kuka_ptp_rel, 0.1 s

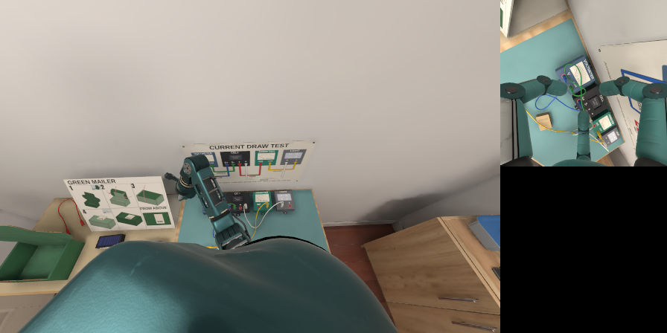R joints -61 23 100 34 -110 92, 269 422 215, 25 18 -95, 91 -37 17, 50, tips 0 -34 138, 29 16 138, -29 17 138. Torso joints 802. Base. Head 31 54. Camera 93 39 887, 50 30 -81, 52 -85 0

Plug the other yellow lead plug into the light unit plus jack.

PTP_REL {A1 1.93, A2 -2.45, A3 3.01, A4 5.17, A5 1.45, A6 3.37}
GRIP(50.9)
